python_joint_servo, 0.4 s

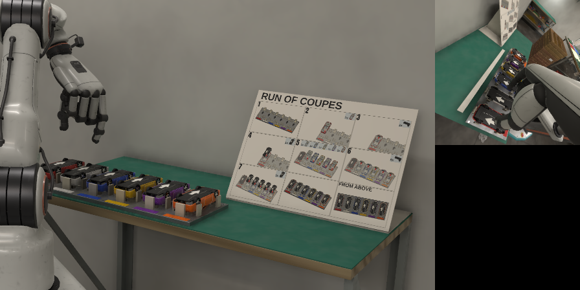R joints -66 26 72 -67 126 84, 363 477 134, -6 12 -99, 45 -88 -14, 59, tips 21 11 177, 21 121 178, 9 61 105, -14 57 94, -30 55 84. Torso joints 346. Base. Camera -260 -1224 497, 51 83 -21, 86 -51 5
arm.servo_j([-1.160, 0.450, 1.254, -1.164, 2.192, 1.472])
arm.gripper.move(0.059)
arm.move_thumb(0.021, 0.011, 0.177)
arm.move_index(0.021, 0.121, 0.178)
arm.move_middle(0.009, 0.061, 0.105)
arm.move_ring(-0.014, 0.057, 0.094)
arm.move_little(-0.030, 0.055, 0.084)
torso.move(0.346)
base.move(0.000, 0.000, 0.000)

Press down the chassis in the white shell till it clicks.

arm.servo_j([-1.131, 0.536, 1.067, -1.273, 2.332, 1.312])
arm.gripper.move(0.060)
arm.move_thumb(0.021, 0.010, 0.177)
arm.move_index(0.021, 0.122, 0.178)
arm.move_ring(-0.014, 0.057, 0.093)
arm.move_little(-0.030, 0.056, 0.084)
